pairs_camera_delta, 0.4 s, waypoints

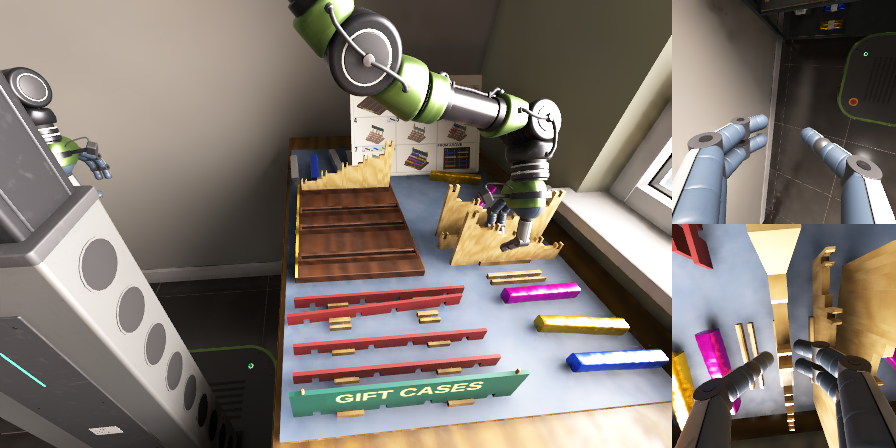R 355 31 657, -1 74 67, -9 -67 73, 22, tips 0 -20 145, 12 19 147, -12 19 147. L -591 -101 763, 6 42 90, 10 90 -43, 36, tips 0 27 146, 12 -26 147, -12 -26 147. Base. Camera 523, 1 -77 -64

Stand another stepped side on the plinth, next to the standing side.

R: position x=+0 y=+0 z=+0 rotation rx=+0.5 ry=-0.1 rz=+0.2 grip=-9 thumb thumb_x=+0 thumb_y=+4 thumb_z=+0 index index_x=+0 index_y=-5 index_z=+0 middle middle_x=+0 middle_y=-5 middle_z=+0 | L: position x=+0 y=+0 z=+0 rotation rx=+0.0 ry=+0.0 rz=-0.1 grip=+1 thumb thumb_x=+0 thumb_y=+0 thumb_z=+0 index index_x=+0 index_y=+0 index_z=+0 middle middle_x=+0 middle_y=+0 middle_z=+0 | base forward=+0 left=+0 turn_left=+0.0
